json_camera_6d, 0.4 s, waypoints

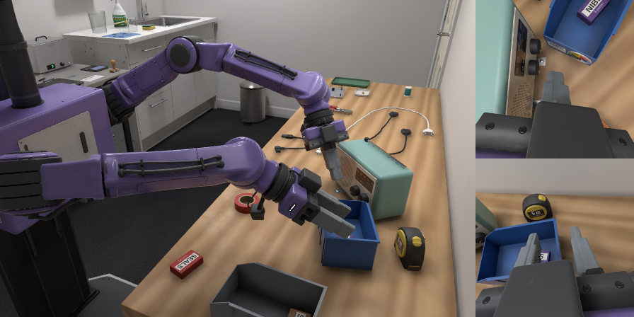R 190 111 645, 86 49 12, -14 47 -87, 44. L 234 39 848, 27 96 -7, -96 27 -5, 0. Camera 520, -1 -88 -47
{"right": {"position": [0.190, 0.111, 0.645], "rotation": [0.486, -0.736, -0.471, -0.140, 0.466, -0.873], "gripper": 0.044}, "left": {"position": [0.234, 0.039, 0.848], "rotation": [0.025, -0.080, -0.997, -0.963, 0.267, -0.045], "gripper": 0.000}}

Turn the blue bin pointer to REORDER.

{"right": {"position": [0.198, 0.136, 0.657], "rotation": [0.486, -0.737, -0.470, -0.140, 0.466, -0.874], "gripper": 0.044}, "left": {"position": [0.233, 0.069, 0.850], "rotation": [0.026, -0.080, -0.996, -0.963, 0.267, -0.046], "gripper": 0.000}}
